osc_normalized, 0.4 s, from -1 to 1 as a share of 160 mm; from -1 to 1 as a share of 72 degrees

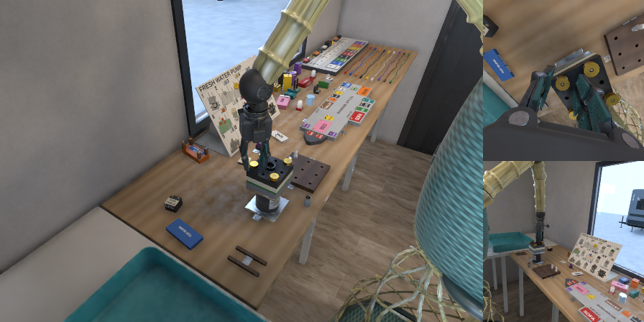R 608 120 194, 0 0 -100, -64 -76 0, 42. Base. Camera 193 676 744, 50 -60 -63, -77 -64 0

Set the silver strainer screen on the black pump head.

[-0.002, -0.005, 0.109, 0.000, 0.000, 0.000, 0.25, 0.000, 0.000, 0.000]
